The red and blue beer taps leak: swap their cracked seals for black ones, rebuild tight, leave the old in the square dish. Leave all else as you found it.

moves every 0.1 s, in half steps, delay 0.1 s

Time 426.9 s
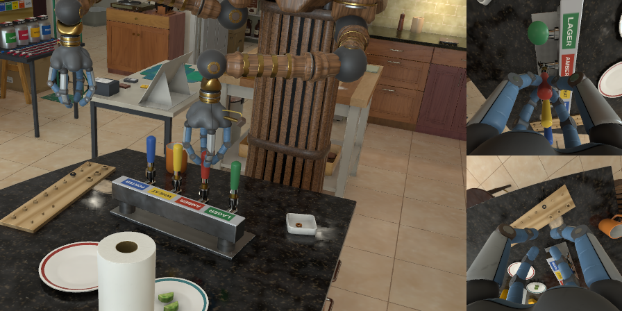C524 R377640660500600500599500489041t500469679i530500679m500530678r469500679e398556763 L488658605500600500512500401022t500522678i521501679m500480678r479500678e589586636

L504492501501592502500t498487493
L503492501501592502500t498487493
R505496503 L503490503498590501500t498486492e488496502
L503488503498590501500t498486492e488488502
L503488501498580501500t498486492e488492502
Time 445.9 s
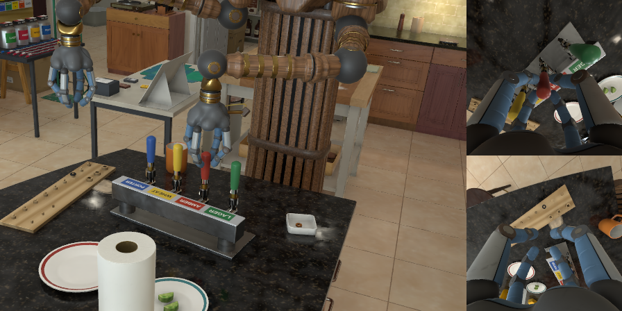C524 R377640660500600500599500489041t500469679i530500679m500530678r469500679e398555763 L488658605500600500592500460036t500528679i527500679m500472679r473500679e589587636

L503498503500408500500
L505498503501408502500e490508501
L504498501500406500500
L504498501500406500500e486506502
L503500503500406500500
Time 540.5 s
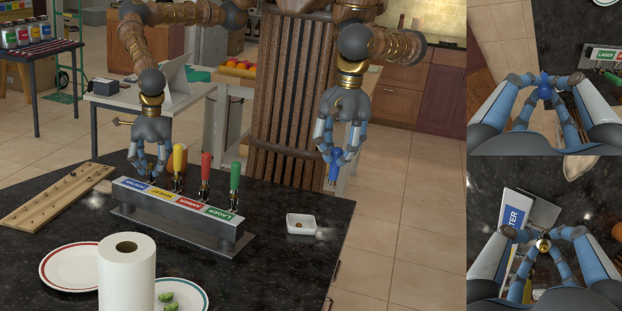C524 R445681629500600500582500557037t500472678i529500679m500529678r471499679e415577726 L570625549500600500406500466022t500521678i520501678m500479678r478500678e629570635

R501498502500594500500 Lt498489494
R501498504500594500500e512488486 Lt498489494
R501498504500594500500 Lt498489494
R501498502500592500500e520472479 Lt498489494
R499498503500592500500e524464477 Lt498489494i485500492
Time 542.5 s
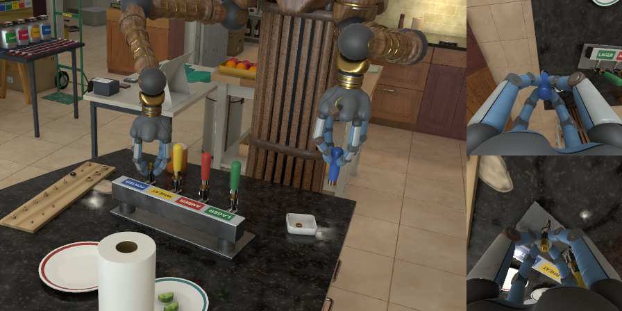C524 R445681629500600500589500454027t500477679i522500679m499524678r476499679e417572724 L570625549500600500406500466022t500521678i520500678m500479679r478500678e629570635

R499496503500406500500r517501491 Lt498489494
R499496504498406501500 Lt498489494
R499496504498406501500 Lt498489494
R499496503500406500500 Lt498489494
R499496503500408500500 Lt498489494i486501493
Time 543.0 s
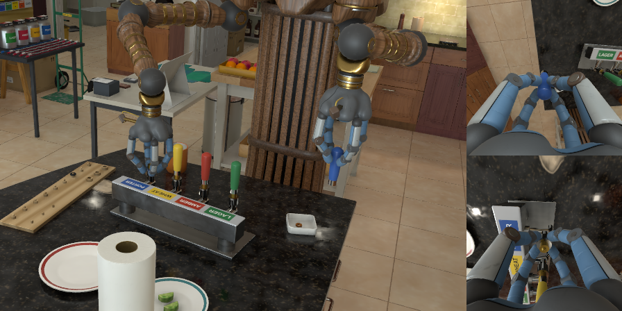C524 R445681629500600500591500541025t500478678i522500678m499523678r477500678e415578726 L570625549500600500406500466022t500521678i520500678m500479679r478500678e629570635

R501496504498408501500 Lt498489494
R501496504498406501500 Lt498489494
R499496504500406500500 Lt498489494
R499496504500406500500i483498491m501485492r517502491 Lt498489494
R499496504500406500500 Lt498489494
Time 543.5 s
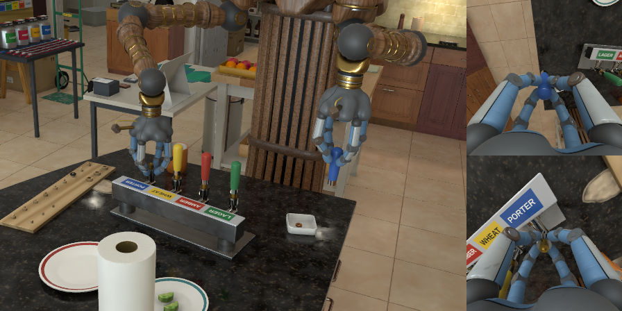C524 R445681629500600500525500597025t500478678i522500678m499522678r477499678e415580726 L570625549500600500406500466022t500521678i520500679m500479679r479500678e629570635

R499496504500406500500 Lt498489494
R499496504498406501500 Lt498489494
R499496504498406501500 Lt498489494
R499496504500406500500 Lt498489494
R499496504500406500500 Lt498489494
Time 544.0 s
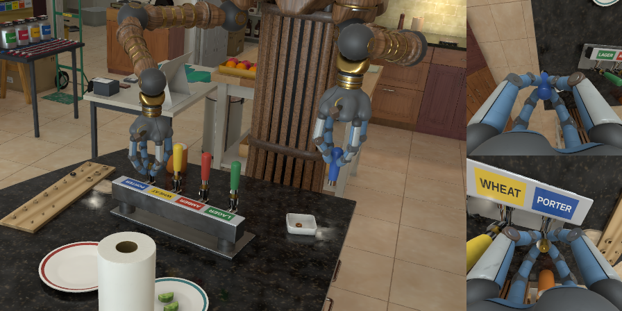C524 R445681629500600499440500580025t500478678i522500678m500522678r477500678e414582727 L570625549500600500406500466022t500521678i520500679m500479679r479500678e629570635

R499496504500406500500 Lt498489494
R499496504500406500500 Lt498489494
R499496504500406500500 Lt498489494
R499496504500406500500 Lt498489494
R499496504500406500500 Lt498489494
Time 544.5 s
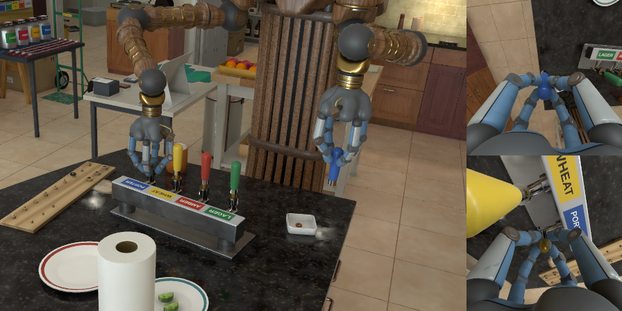C524 R445681629500600499400500501025t500478678i522499679m500522678r478500678e414583727 L570625549500600500406500466022t500521678i520500679m500479679r479500678e629570635

R499496504500408500500 Lt498489494
R499494504500408500500 Lt498489494
R499494503500406500500 Lt498489494
R499496503500406500500 Lt498489494
R499496503500406500500 Lt498489494
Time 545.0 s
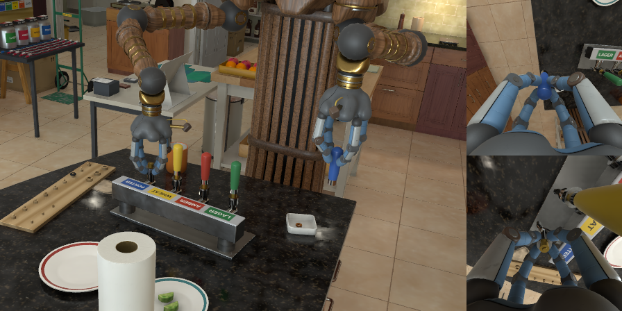C524 R445680629500600499437500423025t500478678i522499678m500522678r478500678e413584727 L570625549500600500406500466022t500521678i520500679m500479679r479500678e629570635

R499496503501406502500t500511494m499485492r516502492 Lt498489494
R501496502501416502500 Lt498489494
R501496504500450500500 Lt498489494
Lt498489494
Lt498489494
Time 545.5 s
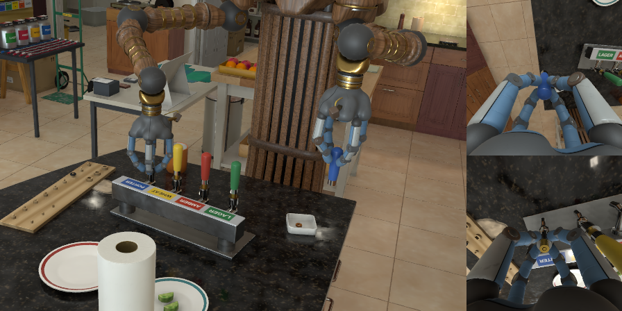C524 R445680629500600500507500400025t500478678i522499678m500522678r478500678e414584727 L570625549500600500406500466022t500521678i520500679m500479679r479500678e629570635

R501498502500500500500 Lt498489494
Lt498489494
Lt498489494i486500493
R499494503 Lt498489494
R499484504 Lt498489494m499517491
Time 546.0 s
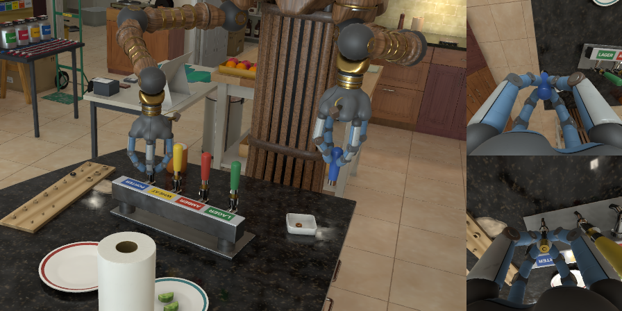C524 R445680629500600500508500400025t500478678i522499678m500522678r478500678e414584727 L570625549500600500406500466022t500521678i520500679m500479679r479500678e629570635

R501472504500502500500m498485492r516501492 Lt498489494
R501468502500506500500 Lt498489494
R499468503500508500500 Lt498489494
R499468504500508500500 Lt498489494
R497464505500510500500 Lt498489494
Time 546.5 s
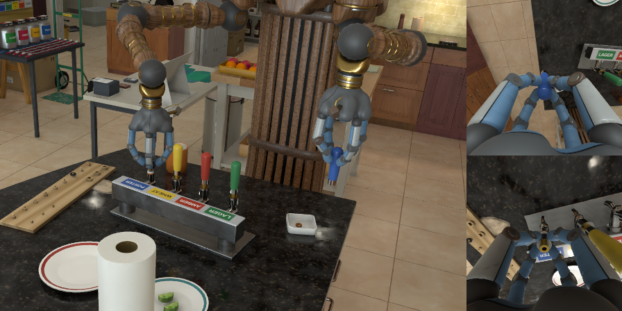C524 R445673629500600500504500400025t500478678i522499678m500522678r477500678e413580728 L570625549500600500406500466022t500521678i520500679m500479679r479500678e629570635

R485456507500514500500 Lt498489494
R472454511500516500500 Lt498489494
R450466520500522500500 Lt498489494
R429484527500526500500 Lt498489494
R413504530499530498500 Lt498489494
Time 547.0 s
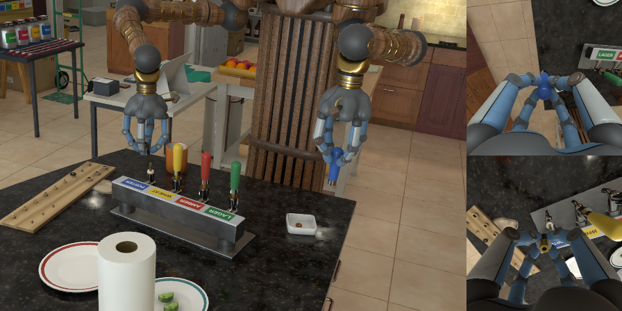C524 R439663631500600500490500401025t500478678i522499678m500522678r477500678e411574732 L570625549500600500406500466022t500521678i520500679m500479679r479500678e629570635

R407516532499532498500 Lt498489494
R404524533500532500500 Lt498489494
R406526534501532502500 Lt498489494
R408524534501532502500 Lt498489494
R407524532500532500500 Lt498489494
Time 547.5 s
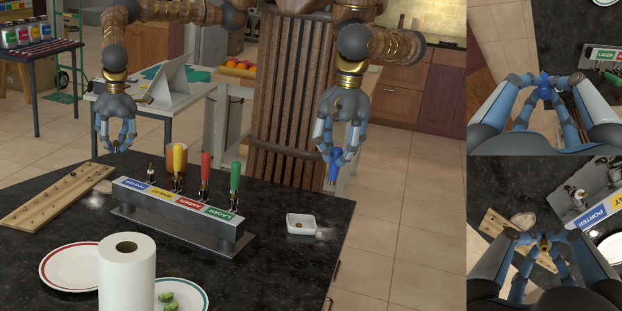C524 R413668639500600500461500408025t500478678i522499678m500522678r477500678e404577743 L569625549500600500406500466022t500521678i520500679m500479679r479500678e629571635

R405526533500532500500 Lt498489494
R407526532498532501500 Lt498489494
R407526532499532503500 Lt498489494
R410528533501532502500 Lt498489494
R416534531501532502500 Lt498489494
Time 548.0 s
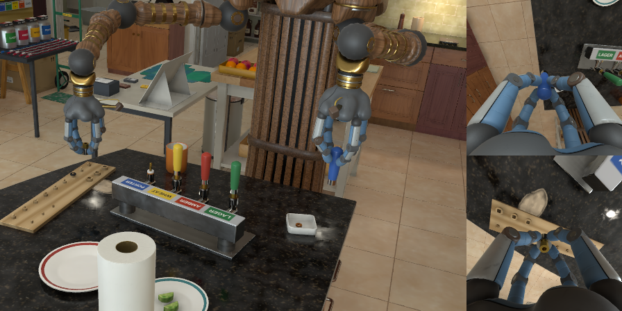C524 R387676647501600500434500425025t500478678i522499678m500522678r477500678e400582750 L569625549500600500406500466022t500521678i520500679m500479679r479500678e629571635

R424540526499530503500 Lt498489494
R445548520499522503500 Lt498489494
R468550512500516500500 Lt498489494
R489546506501514502500 Lt498489494
R501538502499510503500 Lt498489494
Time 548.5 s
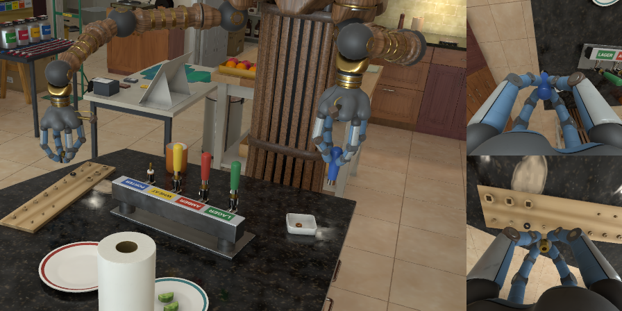C524 R369688653501600500418501443025t500478678i522499678m500522678r477500678e400591751 L569625549500600500406500466022t500521678i520500679m500479679r479500678e629571635

R503522503 Lt498489494
R503508503 Lt498489494
R503502503 Lt498489494
Lt498489494
Lt498489494
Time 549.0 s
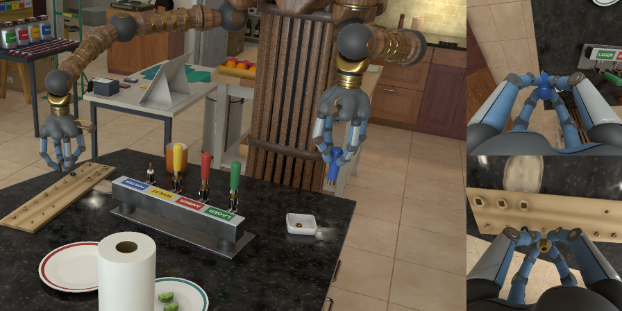C524 R368695653500600500415500447025t500478678i522499678m500522678r477500678e401594750 L569625549500600500406500466022t500521678i520500679m500479679r479500678e629570635

Lt498489494
Lt498489494
Lt498489494
Lt498489494
Lt498489494
Lt498489494
Lt498489494
Ri482500490r516500492 Lt498489494
R503496501 Lt498489494
Lt498489494
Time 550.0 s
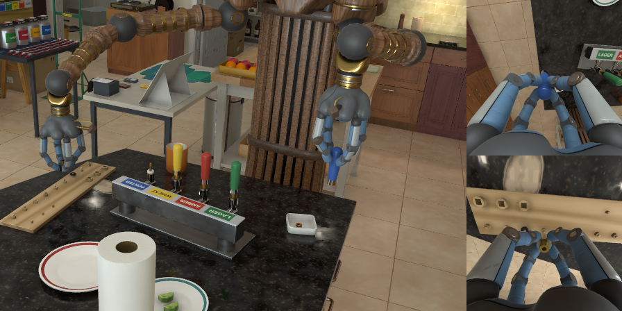C524 R368695653500600500415500447025t500478678i522500678m499522678r477500678e400594750 L569625549500600500406500466022t500521678i520500679m500479679r479500678e629570635

Lt498489494
R503498503 Lt498489494
Ri483498491r516501492 Lt498489494
R503502501 Lt498489494
R503510501 Lt498489494
R503522503 Lt498489494
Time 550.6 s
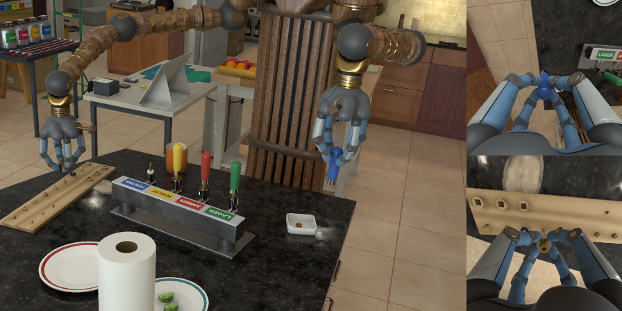C524 R369695653500600500415500447025t500478678i522500678m499522678r477499678e401595750 L569625549500600500406500466022t500521678i520500679m500479679r479500678e629570635

R503530503 Lt498489494
R503532501 Lt498489494
R503530501e519520473 Lt498489494
R503522501 Lt498489494
R503514503 Lt498489494
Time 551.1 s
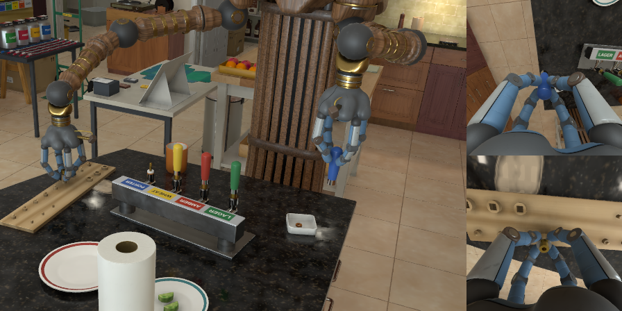C524 R369704653501600500415500447025t500478678i522500678m499522678r477499678e402599748 L569625549500600500406500466022t500521678i520500679m500479679r479500678e629570635

R504512505 Lt498489494
R501506502 Lt498489494
Lt498489494
Ri483498491m500486493r516502492 Lt498489494
Lt498489494
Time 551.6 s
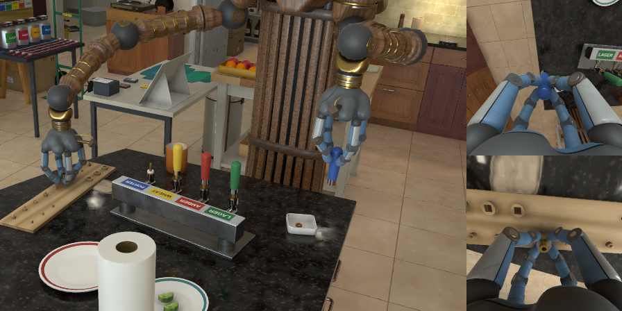C524 R369707653500600500415500447025t500478678i522500678m499522678r477499678e403601747 L569625549500600500406500466022t500521678i520500679m500479679r479500678e629570635

Lt498489494
Ri484498491 Lt498489494
Rt500505498i492499497m500493497r508501497 Lt498489494
Rt500499500i500501500m499500500r500499500 Lt498489494
Ri501500500m500501500r499500500 Lt498489494
R503496503t500499499i501500499m500501499r498500499 Lt498489494
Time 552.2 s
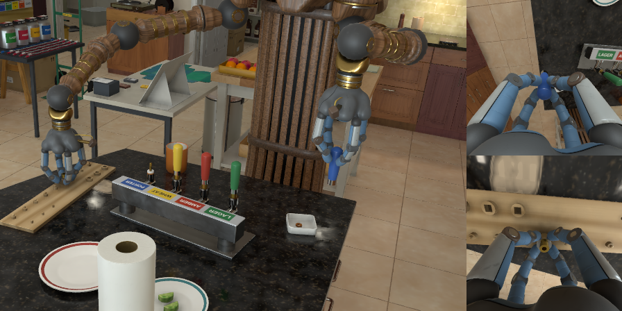C524 R369707653500600500415500447028t500476679i523500679m499524679r476499679e403601747 L569625549500600500406500466022t500521678i520500679m500479679r479500678e629570635

R503494503t500498499i502500499m500502499r498501499 Lt498489494
Rt500497500i503500500m500503500r497500500 Lt498489494
R501492502m500503500r498500500 Lt498489494
R501488502i503500500r498500500 Lt498489494r518501490
R503478503t500499500m500501500 Lt498489494
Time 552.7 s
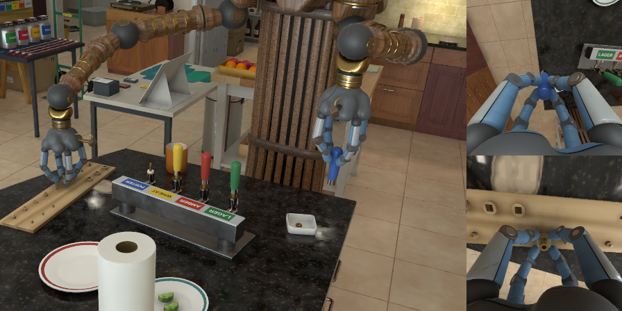C524 R369706653500600499415500447034t500473678i526500679m499527678r473500678e403600747 L569625549500600500406500466022t500521678i520500679m500479679r479500678e629570635

R503464503500498500500i502500500 Lt498489494
R503456501500496500500t500499501m500501501 Lt498489494
R504452501500494500500t500499501r499500501 Lt498489494
R520448496500490500500 Lt498489494
R539444492500486500500 Lt498489494
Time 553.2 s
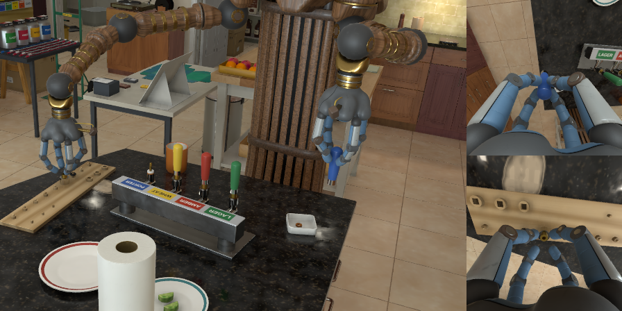C524 R369695653500600499418500443037t500472679i528500678m499529679r471500679e401595749 L569625549500600500406500466022t500521678i520500679m500479679r479500678e629570635

R560444483500482500500 Lt498489494
R577446477502478499500 Lt498489494
R588450474502474499500 Lt498489494
R592456472500472500500 Lt498489494
R592458472499474498500 Lt498489494i486501493
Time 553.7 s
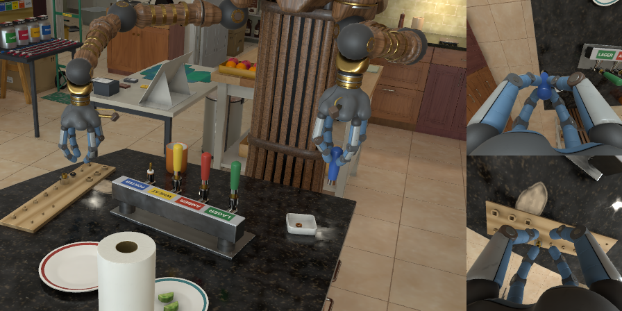C524 R388681647499600500431499428037t500472679i528500678m499529679r471500679e400585749 L570625549500600500406500466022t500521678i520500679m500479679r479500678e629570635

R593460474501474497500 Lt498489494
R592460472501472497500 Lt498489494
R592460472499472498500 Lt498489494
R592460472500474500500 Lt498489494
R591458475500474500500 Lt498489494
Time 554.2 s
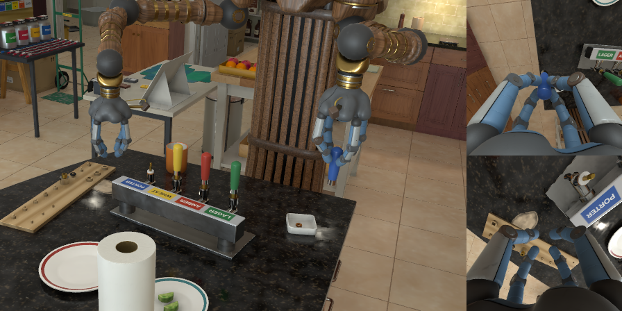C524 R414671639500600500452500412037t500472679i528500678m499529679r471500679e404578743 L570625549500600500406500466022t500521678i520500679m500479679r479500678e629570635

R593460474499474498500 Lt498489494
R590462473499474498500 Lt498489494
R584472475500474500500 Lt498489494
R575484478500476500500 Lt498489494
R556502486500482500500 Lt498489494
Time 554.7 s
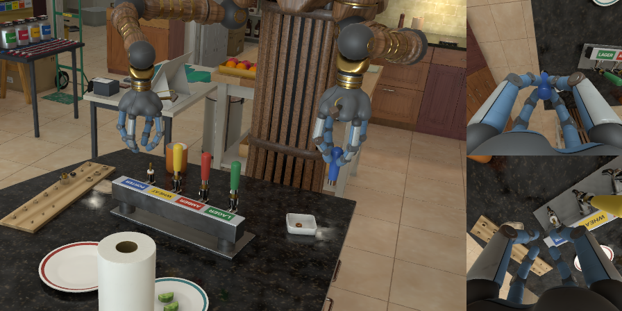C524 R438662631500600500475500403037t500472679i528500678m499529679r471500679e410572733 L570625549500600500406500466022t500521678i520501679m500479679r479500678e629570635

R535520493500486500500 Lt498489494
R518534498499490498500 Lt498489494
R505538503499494498500 Lt498489494
R499530503 Lt498489494
R499518503 Lt498489494
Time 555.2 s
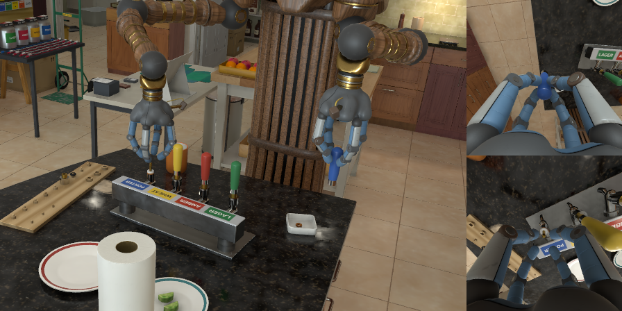C524 R445669629500600500486500401037t500472679i528500678m499529679r471500679e413576728 L570625549500600500406500466022t500521678i520501679m500479679r479500678e629570635

R499508504 Lt498489494r518500490
Lt498489494
Lt498489494
Lt498489494
R499500503 Lt498489494
Lt498489494
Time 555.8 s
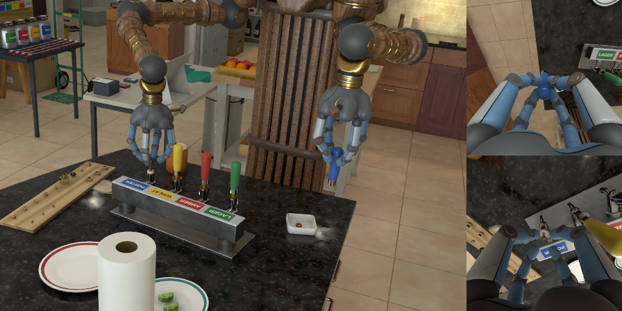C524 R445671629500600500486500401037t500472679i528500678m499529679r471500679e413578728 L570625549500600500406500466022t500521678i520501679m500479679r479500678e629570635

Lt498489494
Lt498489494
Lt498489494
Lt498489494
Lt498489494
R499498504 Lt498489494
Lt498489494
Lt498489494
R499498503 Lt498489494
Lt498489494
R499500503 Lt498489494
R499508504 Lt498489494
R499518504 Lt498489494
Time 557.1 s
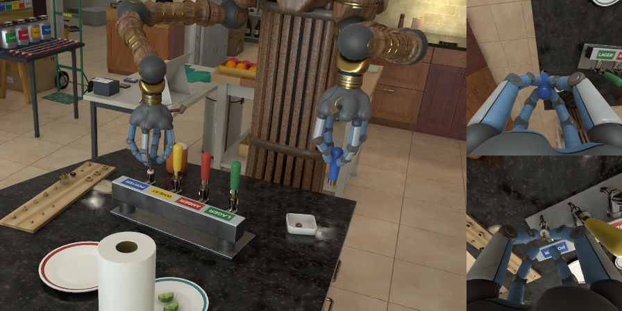C524 R445671629500600500486500401037t500472679i528500678m499529679r471500679e413578728 L570625549500600500406500466022t500521678i520501679m500479679r479500678e629570635

R499528503 Lt498489494
R501532502 Lt498489494
R501530504 Lt498489494
R501524504 Lt498489494
R499516503 Lt498489494
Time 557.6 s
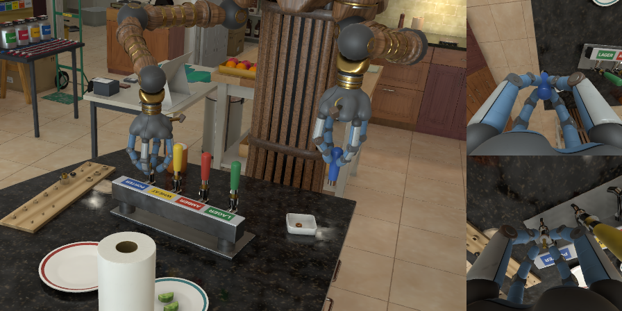C524 R445679629500600500486500401037t500472679i528500678m499529679r471500679e414582727 L570625549500600500406500466022t500521678i520501679m500479679r479500678e629570635

R499510503 Lt498489494
R501504504 Lt498489494
R501500504 Lt498489494
Lt498489494
Lt498489494
Rt500504500i497500501m501496500r504500500 Lt498489494i486500493
Rt500505500i496500501m501495500r506500500 Lt498489494
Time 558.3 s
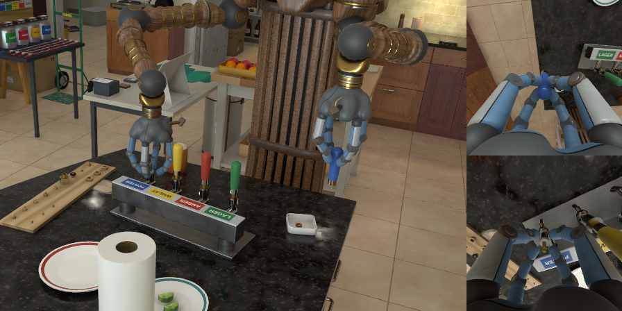C524 R445682629500600500486500401037t500472679i528500678m499529679r471500679e414584727 L570625549500600500406500466022t500521678i520501679m500479679r479500678e629570635

Rt500505500i495500500m500495500 Lt498489494
Rt500505500i494500500m500494500r506500500 Lt498489494
Rt500505500i494500500m500494500r506500500 Lt498489494
Rt500505500i494500500m500494500r506500500 Lt498489494
Rt500506499i493500499m500494499r507500499 Lt498489494
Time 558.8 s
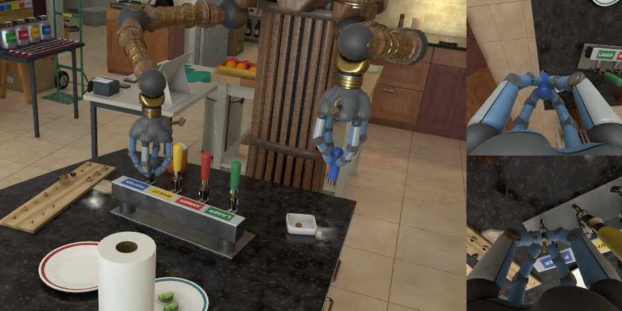C524 R445682629500600500486500401023t500479679i522500680m500521679r478500680e414584727 L570625549500600500406500466022t500521678i520500679m500479679r479500678e629570635

Rt500506499i493500499m500494499r507500499 Lt498489494
Rt500501499i498500499m500498499r502500499 Lt498489494m498517491
R499500503t500503498i494500496m500493496r507500496 Lt498489494
Rt500507496i489500493m500489493r511500493 Lt498489494
Rt500509496i487500493m500487493r513500493 Lt498489494m499517491
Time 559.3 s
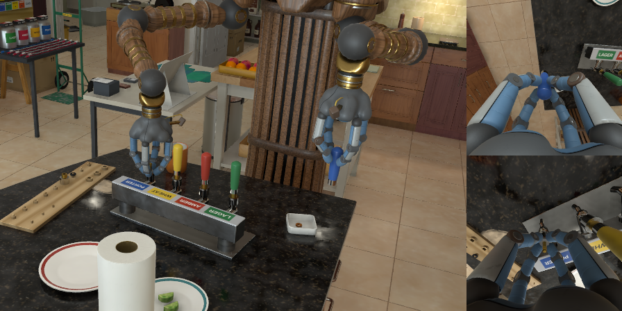C524 R445682629500600500486500401016t500482679i518500680m500518679r483500680e414584727 L570625549500600500406500466022t500521678i520500679m500479679r478500678e629570635

R501498504t500508495 Lt498489494
R501492504m500489494 Lt498489494
R499488503 Lt498489494
R499486503t500508496 Lt498489494
R499486504 Lt498489494
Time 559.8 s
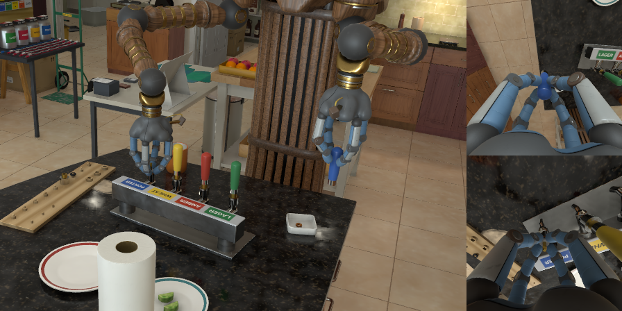C524 R445681629500600500486500401014t500483678i517500679m500517679r483500679e414583727 L570625549500600500406500466022t500521678i520500679m500479679r478500678e629570635

Lt498489494
Lt498489494
Lt498489494
R501498502 Lt498489494
Lt498489494
Lt498489494
R499494503 Lt498489494
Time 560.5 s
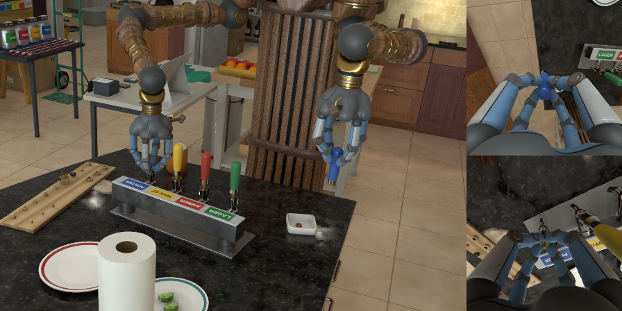C524 R445679629500600500486500401014t500483678i517500679m500517679r483500679e414582727 L570625549500600500406500466022t500521678i520500679m500479679r478500678e629570635

R499484503 Lt498489494
R499472504 Lt498489494i486501493
R499466504500504500500 Lt498489494
R499462504500508500500 Lt498489494
R492452509500510500500 Lt498489494
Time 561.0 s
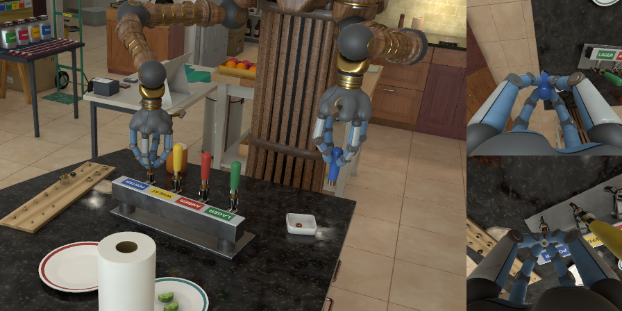C524 R445674629500600500484500401014t500483678i517500679m500517679r483500679e413579728 L570625549500600500406500466022t500521678i520500679m500479679r479500678e629570635

R480444517500512500500 Lt498489494
R461454529502518499500 Lt498489494
R445472543502522499500 Lt498489494
R427496555500524500500 Lt498489494
R417516562500524500500 Lt498489494
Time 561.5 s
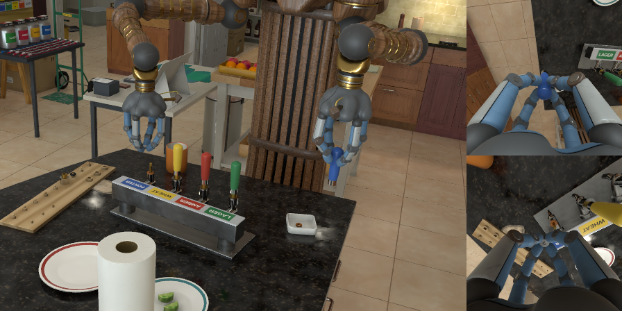C524 R437663635500600500470500405014t500483678i517500679m500517679r483500679e409572735 L570625549500600500406500466022t500521678i520500679m500479679r479500678e629570635

R411526564499526498500 Lt498488494
R413530564500526500500 Lt498488494
R414530566500526500500 Lt498489494
R418530564500526500500 Lt498488494
R417530562500526500500 Lt498488494
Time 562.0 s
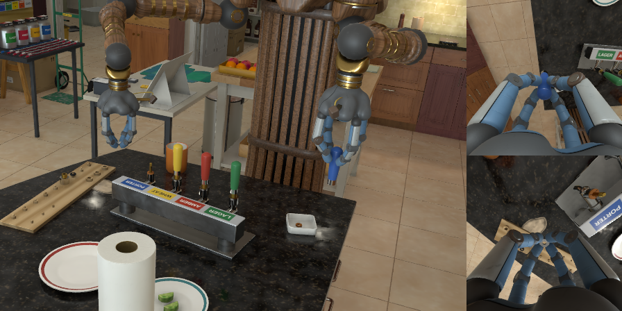C524 R413670652500600500448500415014t500483678i517500679m500517679r483500679e399574754 L569625549500600500406500466022t500521678i520500679m500479679r479500678e629570635

R415530563500526500500 Lt498488494
R416530565501526502500 Lt498488494
R417530562501526502500 Lt498488494
R419536562500526500500 Lt498488494
R426544557500524500500 Lt498488493
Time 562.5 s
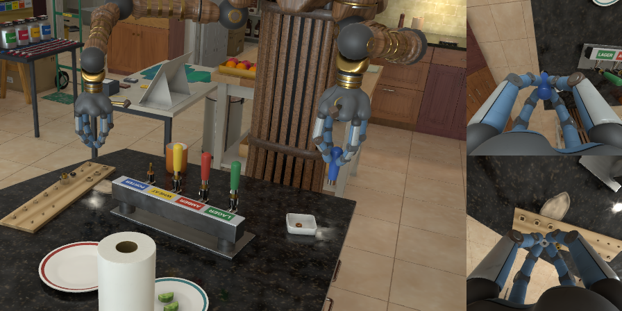C524 R390678669500600500428500431014t500483678i517500679m500517679r483500679e393578770 L569625549500600500406500466022t500521678i520500679m500479679r478500678e629570635

R446550541501520502500 Lt498488493
R467554528501516502500 Lt498488493
R485552513501514502500 Lt498489494
R499542503501510502500 Lt498489494
R504524501 Lt498489494
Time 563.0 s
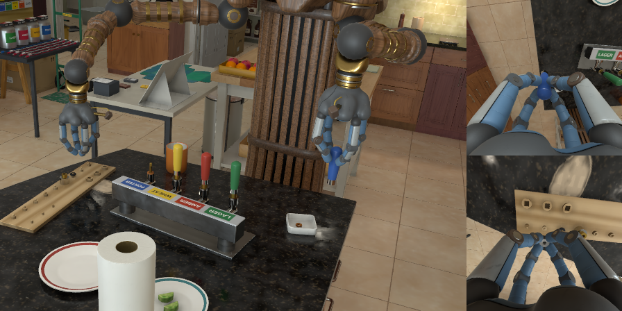C524 R376693678500600500416501445014t500483678i517500679m500517679r483500679e392586776 L569625549500600500406500466022t500521678i520500679m500479679r479500678e629570635

R505510503 Lt498488494
R503502503498500501500 Lt498488494
R503500501 Lt498488494
Lt498488494
Lt498488494
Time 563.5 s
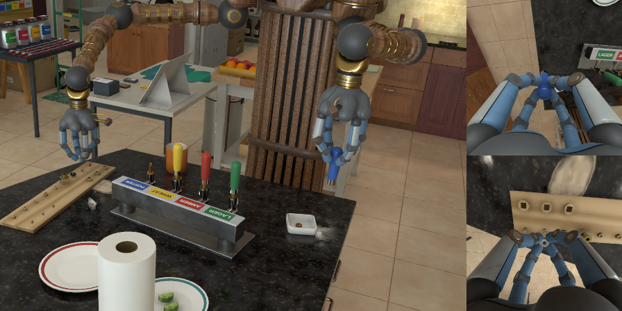C524 R376697679500600500415500447014t500483678i517500679m500517679r483500679e392589776 L569625549500600500406500466022t500521678i520500679m500479679r479500678e629570635

Lt498488493
R503498501 Lt498488493
Lt498488493
Lt498489494
Lt498489494
Lt498488494
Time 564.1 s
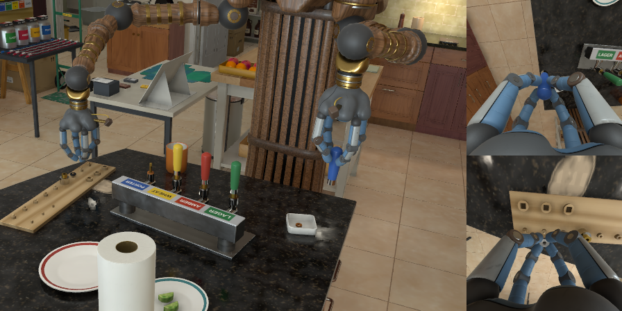C524 R376697678500600500415500447014t500483678i517500679m500517679r483500679e392589776 L569625549500600500406500466022t500521678i520500679m500479679r479500678e629570635

Lt498488494
R504498499 Lt498488494
Lt498488493
Lt498488493
Lt498488493
Lt498489494
R503502503 Lt498489494
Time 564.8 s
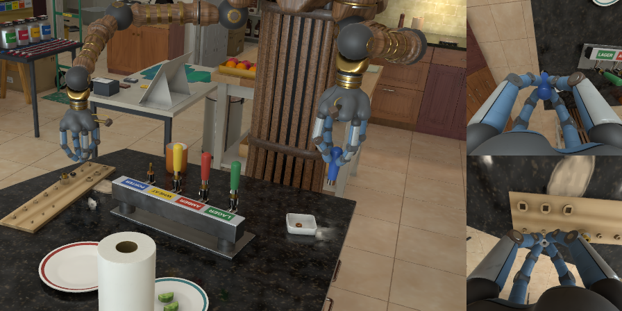C524 R376697678500600500415500447014t500483678i517500679m500517679r483500679e392589775 L569625549500600500406500466022t500521678i520500679m500479679r479500678e629570635

R503512503 Lt498488493
R503524503 Lt498488494
R503530503 Lt498488493
R501528504 Lt498489493
R501522502 Lt498488493
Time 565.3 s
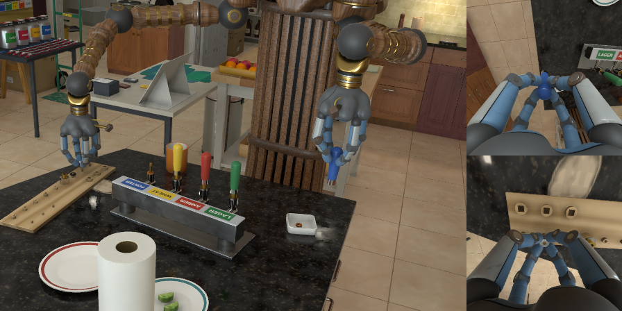C524 R377703678500600500415500447014t500483678i517500679m500517679r483500679e393592775 L569625549500600500406500466022t500521678i520500679m500479679r479500678e629570635

R503516501 Lt498488494
R503510501 Lt498489494
R501508502 Lt498488494
R501506502 Lt498488494
R503504501 Lt498488494
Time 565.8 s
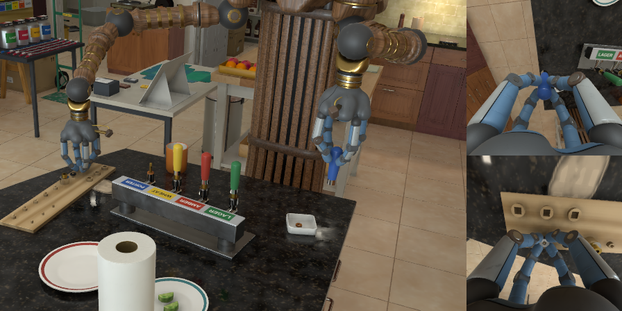C524 R377707678500600500415500447014t500483678i517500679m500517679r483500679e393595774 L569625549500600500406500466022t500521678i520500679m500479679r479500678e629570635

Lt498488494
Lt498488493
Lt498488493i485500492
Rm500490495r512499494 Lt498488493
Rt500504498i494500497m500495498r506500497 Lt498489494
Rt500499500i501500500m500501500r499500500 Lt498489494
